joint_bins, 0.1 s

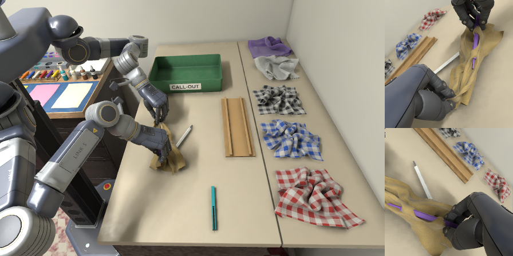R joints 56 78 -83 124 55 -79 53, 434 -143 50, 0 1 -100, 97 24 0, 0, tips 15 47 121, 21 56 126, 4 52 124, -13 48 122, -27 51 109. L joints 44 71 -87 125 47 -73 52, 401 37 33, 2 -11 -99, -86 50 -7, 0, tips 13 -43 124, 22 -50 126, 5 -50 127, -12 -47 121, -28 -49 109. Torso joints 561. Base. Camera 602 -637 641, -7 71 -70, 100 4 -7

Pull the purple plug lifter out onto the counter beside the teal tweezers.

128 128 128 128 128 128 128 0 128 128 128 128 128 128 128 128 128 128 128 128 128 128 128 128 128 128 128 128 128 128 0 128 128 128 128 128 128 128 128 128 128 128 128 128 128 128 128 128 128 128
